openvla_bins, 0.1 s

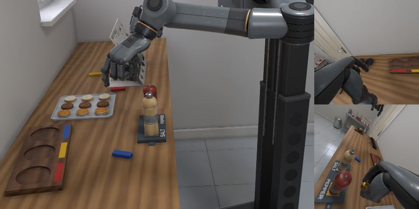R -90 -114 1647, 5 91 42, -42 40 -82, 18, tips 16 29 124, 25 63 125, 6 64 124, -14 43 56. L -98 -70 1127, -6 83 55, 77 -31 55, 46, tips 17 -4 124, 27 -88 125, 6 -44 75, -13 -40 66. Base. Camera 1610, -6 -91 -41

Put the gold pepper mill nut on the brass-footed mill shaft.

135 127 122 127 117 122 8 128 128 128 128 128 128 128 128 128 128 128 128 128 128 128 128 128 128 121 128 128 128 128 128 128 128 128 128 128 128 128 128 128 128
